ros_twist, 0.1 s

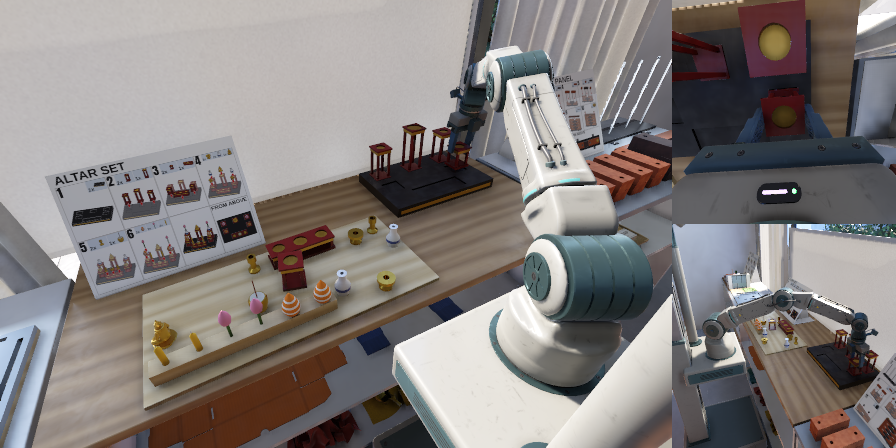R 683 -358 111, 15 0 -99, 0 -100 0, 55. Base. Camera -99 413 587, 74 -30 -60, -41 -91 -6

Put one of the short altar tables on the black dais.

twist: {linear: {x: -0.002, y: 0.007, z: -0.036}, angular: {x: 0.00, y: 0.00, z: 0.00}}
gripper: {position: 0.050}
cmd_vel: {linear: {x: 0.000, y: 0.000}, angular: {z: 0.00}}
